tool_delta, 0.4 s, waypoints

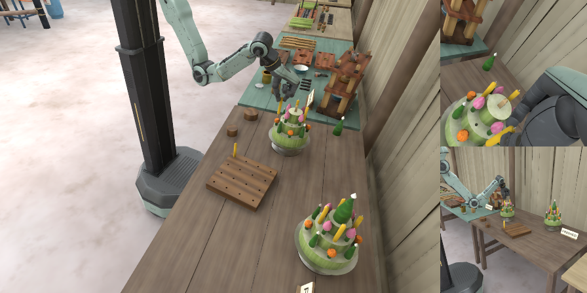R 278 555 950, 0 100 0, 100 0 5, 0, tips 20 42 149, 22 69 150, 8 53 78, -14 51 69. Base. Camera 847, 2 66 75, 100 -2 0

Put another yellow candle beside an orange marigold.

R532537513500501488500t500505498i501495499m500499501r500500500 B500500500
